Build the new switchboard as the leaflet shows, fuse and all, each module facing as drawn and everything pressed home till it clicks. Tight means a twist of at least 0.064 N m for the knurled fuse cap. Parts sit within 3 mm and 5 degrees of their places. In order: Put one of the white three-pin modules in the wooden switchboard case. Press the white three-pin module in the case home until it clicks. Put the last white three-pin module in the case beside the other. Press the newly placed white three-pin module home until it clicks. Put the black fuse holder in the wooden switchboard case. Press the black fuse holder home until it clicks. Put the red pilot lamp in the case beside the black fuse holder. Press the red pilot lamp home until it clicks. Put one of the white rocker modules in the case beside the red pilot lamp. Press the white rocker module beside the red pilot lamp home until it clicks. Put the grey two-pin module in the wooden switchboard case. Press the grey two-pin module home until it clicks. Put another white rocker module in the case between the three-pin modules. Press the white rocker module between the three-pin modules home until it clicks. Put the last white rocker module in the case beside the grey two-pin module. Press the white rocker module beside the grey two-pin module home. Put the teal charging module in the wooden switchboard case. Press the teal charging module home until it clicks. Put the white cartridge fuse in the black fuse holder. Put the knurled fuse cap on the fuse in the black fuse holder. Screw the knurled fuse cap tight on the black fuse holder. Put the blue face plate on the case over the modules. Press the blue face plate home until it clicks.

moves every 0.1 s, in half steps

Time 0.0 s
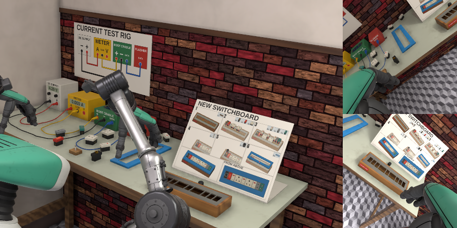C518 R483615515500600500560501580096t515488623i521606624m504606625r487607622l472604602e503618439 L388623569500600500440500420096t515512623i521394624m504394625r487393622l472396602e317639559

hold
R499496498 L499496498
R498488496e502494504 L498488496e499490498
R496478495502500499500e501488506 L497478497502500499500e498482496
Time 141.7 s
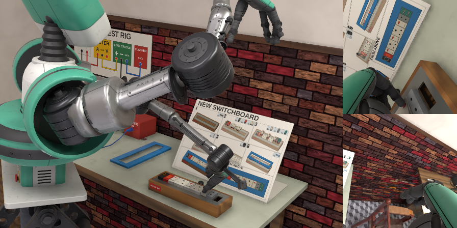C518 R553538519499600500593501537096t515488623i521606624m504606625r487607622l472604602e518541444 L544672575460586531440501420010t514473624i516439624m507456569r491460561l479460555e481596581

Lm500500497r500500497l500500498
Lm500500497l500500498
hold
L498502501i501503499r499499499
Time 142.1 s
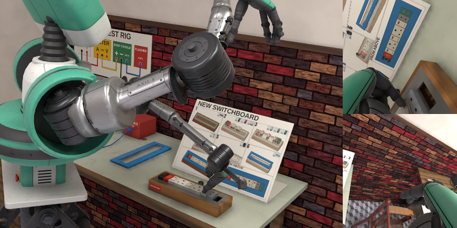C518 R553538519500600500593500537096t515488623i521606624m504606625r487607622l472604602e518541444 L544672575460586531440501420010t515473624i516439624m507456565r491460559l479460553e481596581

L498498501498500501500t501496499i501500500m500500502r499500501l500500501
L498492501t501500500i500496501m500500504r500500502l500501503
L498486501t500502500i499494501m500500504r500501506l499499505
L500484500t500503501i499494501m500502505l500500506
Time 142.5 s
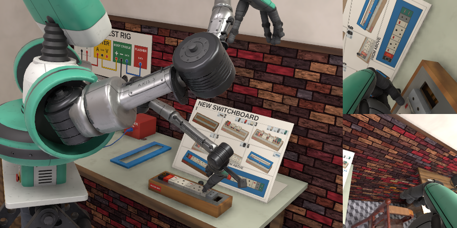C518 R553538519499600500593501537096t515488623i521606624m504606625r487607622l472604602e518541444 L543671575459586530440500420011t515472624i516435625m507456568r490460561l478461556e480595582

Lm500502504r500500503
Lt500501500m500501503r500500502l501501502
Lr500500502
Lm500499501
Lt500498500i500502500m499498502
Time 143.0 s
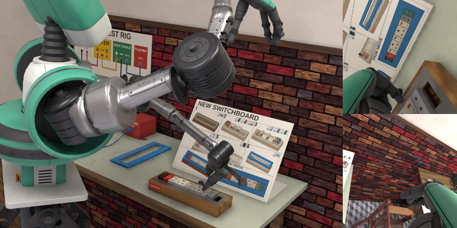C518 R553538519499600500593501537096t515488623i521606624m504606625r487607622l472604602e518541444 L543670575459586530440500420015t515474624i515431626m507458573r490460566l479461560e481595583

Lt500493499i500507499m499499501r500499499l500500499
L500502500t500499500i500502500m500499501r500499500l501500500
L500504500l501500500
L498504501r500500501
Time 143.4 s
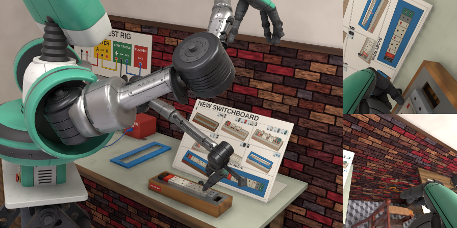C518 R553538519499600500593501537096t515488623i521606624m504606625r487607622l472604602e518541444 L543671575459586530440500420012t515472624i515434626m507457574r490460566l479461560e480595582

L500504500
L500504500
L500506500
L500508500
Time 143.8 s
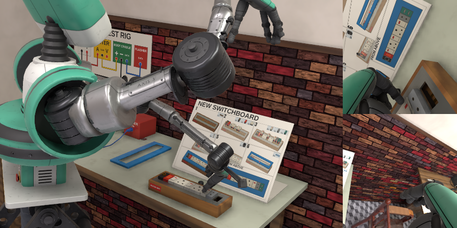C518 R553538519499600500593501537096t515488623i521606624m504606625r487607622l472604602e518541444 L543672575459586530440500420013t515473624i515434626m507456574r490460566l479461560e480596582

L499510498
L497510500
L498512501
L498514501t501499500
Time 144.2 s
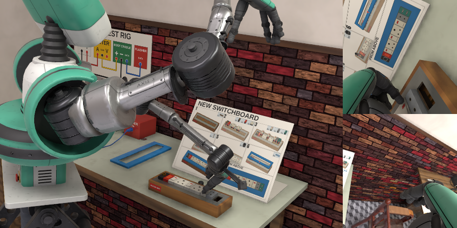C518 R553538519499600500593501537096t515488623i521606624m504606625r487607622l472604602e518541444 L544673575459586530440500420014t514473624i515433626m507456574r490460566l479461560e480597581

L498518501
L497522500i500501499
L496524501
L496528501t503498500i500502500
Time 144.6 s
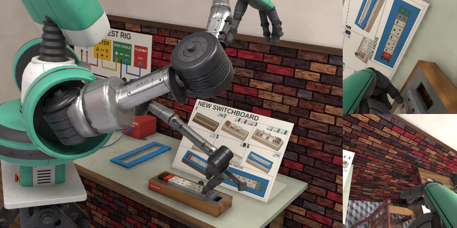C518 R552537518500600500593500537096t515488623i521606624m504606625r487607622l472604602e518541444 L544674575460586531440501420014t513474624i515433625m507456574r490460566l479461560e480597580

L497532503t503497500i501501500
L504502502500500500500t503491498i501507499m500500498r500500499l500500499
Lt503484496i502513497m500500497r500500497l500500497
Lt504482495i503517495m500500497
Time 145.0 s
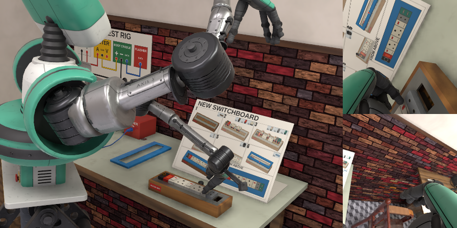C518 R553538519499600500593501537096t515488623i521606624m504606625r487607622l472604602e518541444 L544673575460586531441502419014t512475624i515434625m507456572r490460564l479461558e480597580

Lt504481495m500500497r500500497l501500497
Lm500500497r500500497l501500497
Lm500500497r500500497
L500500503
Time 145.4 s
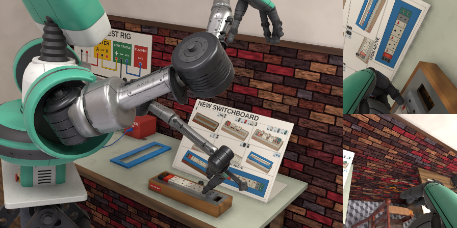C518 R553538519500600500593500537096t515488623i521606624m504606625r487607622l472604602e518541444 L544673575460586531441501419014t513475624i515434625m507456568r491460560l480461555e481597580

L497476505t503489497i501506498m499500500r499500500l500500501
L490452516499498498500t502506500i500491501m500501503r500500502l500500503
L470448542497494497500t500524501i499475502m500500505
L449464570496490495500t500526502i499475502m500500505r500499504e468470598
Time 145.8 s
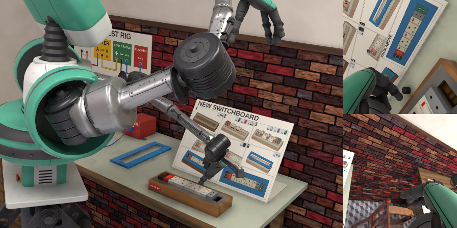C518 R553538519499600500593501537096t515488623i521606624m504606625r487607622l472604602e518541444 L540665581461587529443502418030t515484625i515421626m507457572r491460562l479461557e479593589

L436482586495486494500l500500502e455478601
L433494591495486494500r500500502e445484596
L433498591495486494500r500500502l500500502e439486589
L435500590496486495500e432490581
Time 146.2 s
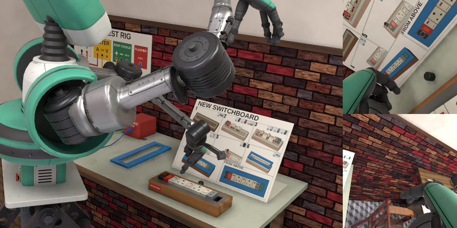C518 R553538519499600500593501537096t515488623i521606624m504606625r487607622l472604602e518541444 L527664597463590523450501413044t515494625i515413626m506457574r490460565l479461559e467589610

L435498590496484495500e430488572
L435500590496484495500e425486566
L435500590495486494500e418488562
L435498590496486493500e418486554
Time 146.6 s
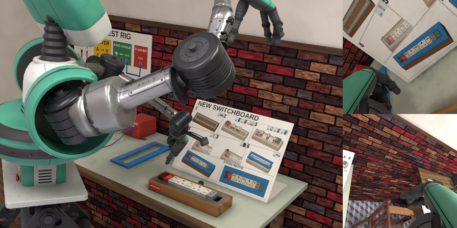C518 R553538519499600500593501537096t515488623i521606624m504606625r487607622l472604602e518541444 L511664618465593515461500408044t515494625i515412626m506457574r490460566l479461560e450586625

L435498590496486493500e414486547
L433500588498486494500e415486539
L433500588498486494500
L435498587498486491500
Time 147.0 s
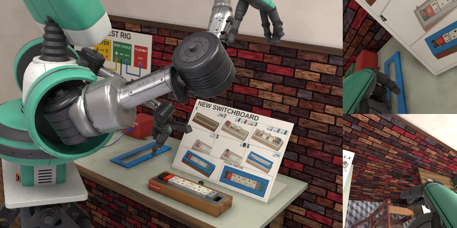C518 R553538519499600500593501537096t515488623i521606624m504606625r487607622l472604602e518541444 L496664637469595510471500404044t515494625i515412626m506457574r490460566l479461560e431583633

L435498587498486491500
L435500590498486494500
L435500590499486493500
L433498588498486491500
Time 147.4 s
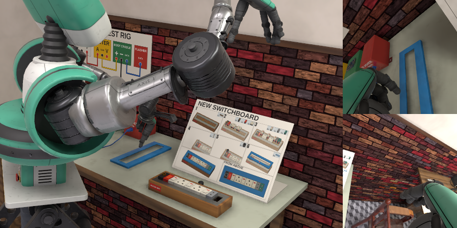C518 R553538519499600500593501537096t515488623i521606624m504606625r487607622l472604602e518541444 L482664656474596505481500402044t515494625i515412626m506457574r490460566l479461560e413581635

L435498587498486491500
L436500588499486493500
L435500590501486492500
L433498588499488490500
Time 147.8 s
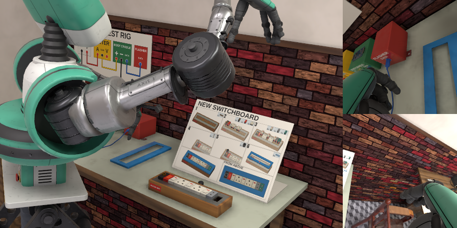C518 R553538519499600500593501537096t515488623i521606624m504606625r487607622l472604602e518541444 L469664672479598502490500401044t515494625i515412626m506457574r490460566l479461560e399580634

L435498587499488490500
L435498587501486492500
L433500588499486493500
L435500590501486492500
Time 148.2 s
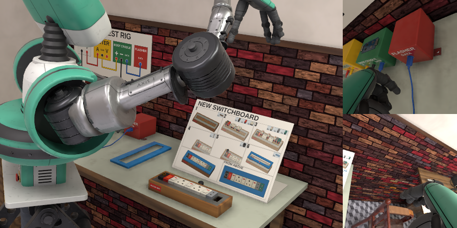C518 R553538519499600500593501537096t515488623i521606624m504606625r487607622l472604602e518541444 L453664693485599499501499400044t515494625i515412626m506457574r490460566l479461560e392578632

L433498588501486492500
R500500500 L435498587501486492500
L434498585501486492500
L431500585504486492500
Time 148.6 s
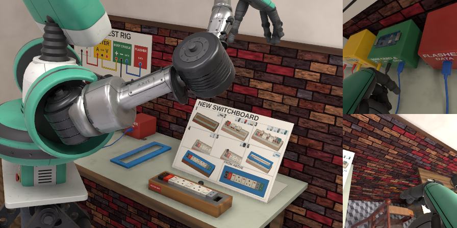C518 R553538519499600500593501537096t515488623i521606624m504606625r487607622l472604602e518541444 L438664712492600498511499401044t515494625i515412626m506457574r490460566l479461560e391578632

L423500576504486492500
L413500564502488493500
L404498548502488493500
L399502533502488493500
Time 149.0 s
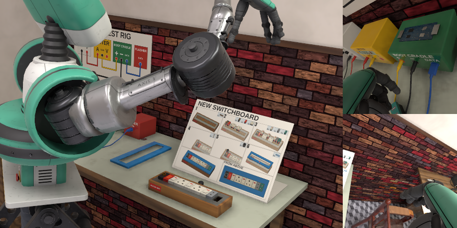C518 R553538519499600500593501537096t515488623i521606624m504606625r487607622l472604602e518541444 L419664724497600499520499402044t515494625i515412626m506457574r490460566l479461560e390578632

L409516522502490493500
L428534517502492496500
L459538511
L485536504502498499500
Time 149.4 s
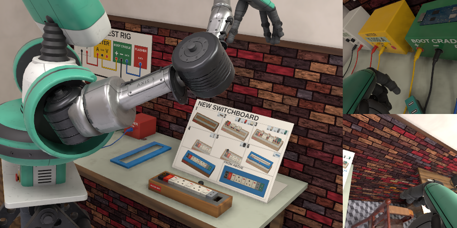C518 R553538519500600500593500537096t515488623i521606624m504606625r487607622l472604602e518541444 L406670727500600499525499403044t515494625i515412626m506457574r490460566l479461560e390580632

L498522501
hold
hold
hold
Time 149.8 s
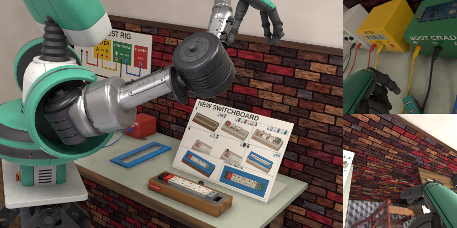C518 R553538519499600500593501537096t515488623i521606624m504606625r487607622l472604602e518541444 L406673727501600500525500403044t515494625i515412626m506457574r490460566l479461560e392581632

hold
hold
L501498502
hold
hold
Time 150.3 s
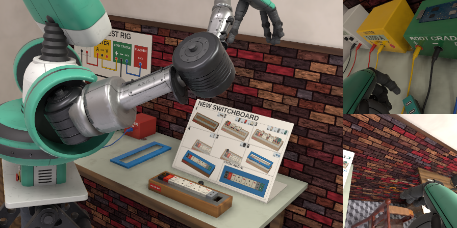C518 R553538519499600500593501537096t515488623i521606624m504606625r487607622l472604602e518541444 L406673727501600500525500403044t515494625i515412626m506457574r490460566l479461560e392581632

hold
L499504511
L500506521500498503500
L501504517
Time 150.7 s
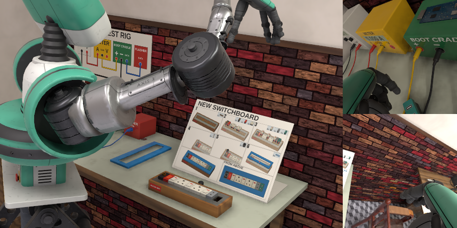C518 R553538519499600500593501537096t515488623i521606624m504606625r487607622l472604602e518541444 L406673730500600499526500403044t515494625i515412626m506457574r490460566l479461560e395583633

hold
hold
hold
hold
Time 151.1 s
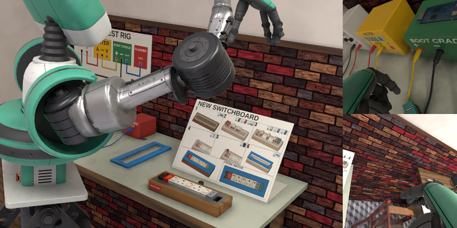C518 R553538519499600500593501537096t515488623i521606624m504606625r487607622l472604602e518541444 L406673730499600500526500403044t515494625i515412626m506457574r490460566l479461560e397584633

hold
L500502500
L499502498
hold
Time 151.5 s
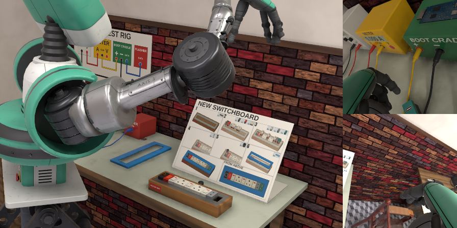C518 R553538519499600500593501537096t515488623i521606624m504606625r487607622l472604602e518541444 L406674730499600500526500403044t515494625i515412626m506457574r490460566l479461560e397584633

hold
hold
L500512503502502499500t500497500i500502500
L500524503
L500530503t500497500
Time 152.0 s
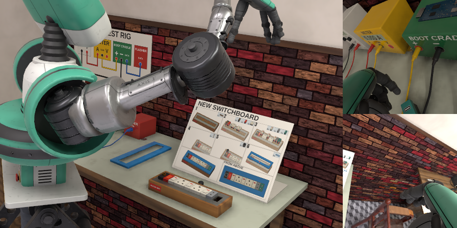C518 R553538519499600500593501537096t515488623i521606624m504606625r487607622l472604602e518541444 L406676730500600500525500403041t515492625i515414626m506457574r490460566l479461560e398586633

L500526503t500497500i500502500
L501520502
L500512500t500497500
L499506498t500497500i500502500
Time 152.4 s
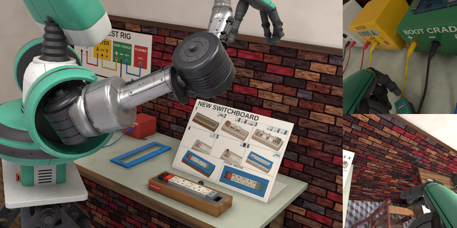C518 R553538519499600500593501537096t515488623i521606624m504606625r487607622l472604602e518541444 L406681730500600500525500403038t515489625i515416626m506457574r490460566l479461560e402591633

L500502500
Lt500497500i500502500
Lt500497500i500503500
Lt500497500
Lt500497500i500504500
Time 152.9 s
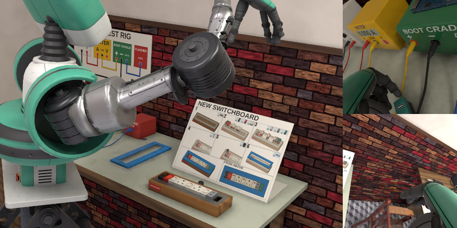C518 R553538519499600500593501537096t515488623i521606624m504606625r487607622l472604602e518541444 L406681730500600500525500403032t515485625i515419626m506457574r490460566l479461560e402591633

Lt500496500i500505500
Lt500496500i500506500
Lt500496500i500506500
Lt500496500
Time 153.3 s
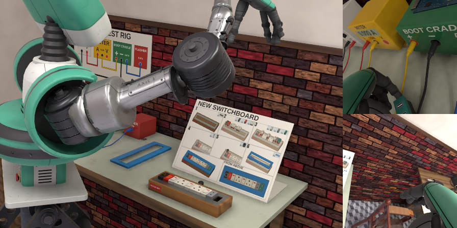C518 R553538519499600500593501537096t515488623i521606624m504606625r487607622l472604602e518541444 L406681730500600500525500403025t515481625i515425626m506457574r490460566l479461560e402591633

Lt500494499i500508499r500500499l500500499
Lt500487497i501514497m500500497r500500497l500500498
Lt501481495i502520494l501500497
Lm500500497r500500497
Lt502479495i503520495m500500497r500500497l501499497
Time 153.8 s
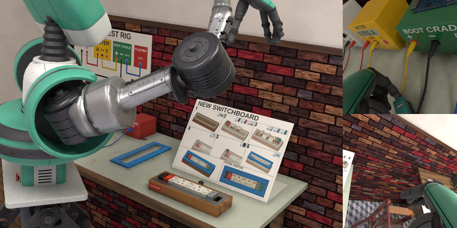C518 R553538519499600500593501537096t515488623i521606624m504606625r487607622l472604602e518541444 L406681730500600500525500403023t515480624i515427625m506456571r490460563l479461557e402591633

Lm500500497
L500496500t502480496m500500497r500500497l500500498
L500474500t501480496m500500497r500500497l500500498
L500446497
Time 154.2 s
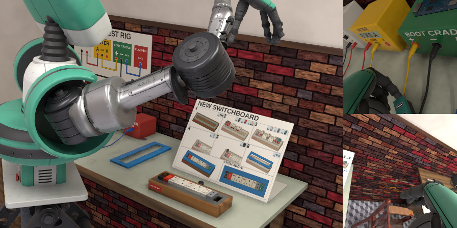C518 R553538519499600500593501537096t515488623i521606624m504606625r487607622l472604602e518541444 L406678731500600500525500403023t515480624i515427625m506456567r491460559l479460554e401589633

L505418496m500500497r499499497l500499498
L512402495499502498500
L536412487499504498500
L570436480499508498500m500499498r500499499l500499499
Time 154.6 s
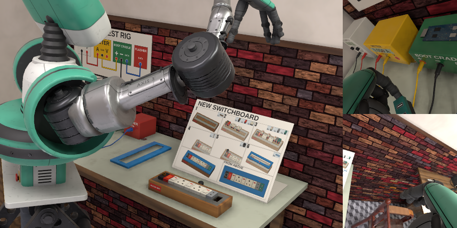C518 R553538519499600500593501537096t515488623i521606624m504606625r487607622l472604602e518541444 L411659729500600501524500403023t515480624i515427625m506456564r490459557l478459552e389578631

L594466472500510500500
L604488464498512501500
L599500450497512500500t502480496r500499499
L590500436499512498500
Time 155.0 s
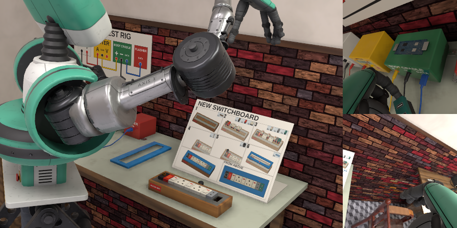C518 R553538519499600500593501537096t515488623i521606624m504606625r487607622l472604602e518541444 L433657721500600500515500401024t515480624i515427625m506455563r490458556l478458551e389577631

L579500423500514500500
L569498415500514500500
L567500412499514498500
L565502410497514500500
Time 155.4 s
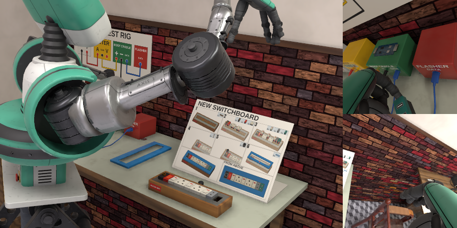C518 R553538519499600500593501537096t515488623i521606624m504606625r487607622l472604602e518541444 L448657703501600501505500400024t515480624i515427625m506455563r490458556l478458551e385575630

L565502410498512501500
L567500412498512501500
L567500412497514500500
L565500410499514498500
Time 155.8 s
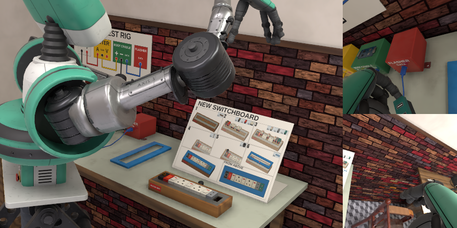C518 R553538519499600500593501537096t515488623i521606624m504606625r487607622l472604602e518541444 L463657684500600500496500400024t515480624i515427625m506455563r490458556l478458551e386575631

L564500412500514500500
L565500410498514501500
L565500410498512501500
L567500412500512500500t503479495
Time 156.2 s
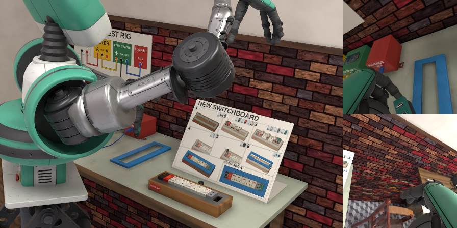C518 R553538519499600500593501537096t515488623i521606624m504606625r487607622l472604602e518541444 L476657667500600500487500401024t515480624i515427625m506455563r490458556l478458551e392578633

L565500413500514500500e547512512
L565500410497514500500
L567498412499514498500
L564502412498514501500
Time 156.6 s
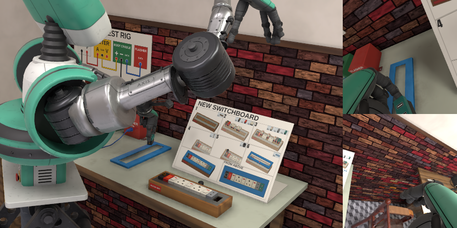C518 R553538519499600500593501537096t515488623i521606624m504606625r487607622l472604602e518541444 L493657646501600500476500403024t516480624i515427625m506455563r490458556l478458551e403581635

L565500413500514500500
L567500412500512500500e575512499
L565500410500512500500
L565498413500514500500
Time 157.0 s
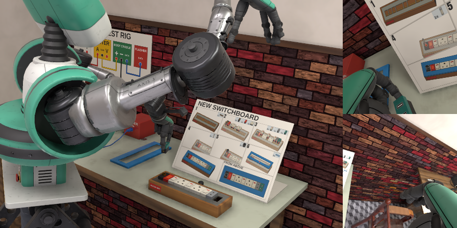C518 R553538519499600500593501537096t515488623i521606624m504606625r487607622l472604602e518541444 L507657627500600500467500406024t516480624i515427625m506455563r490458556l478458551e419584635

L564500412498514501500
L565500410500514500500
L565500410500514500500e583512471
L565498413499512498500e585506464
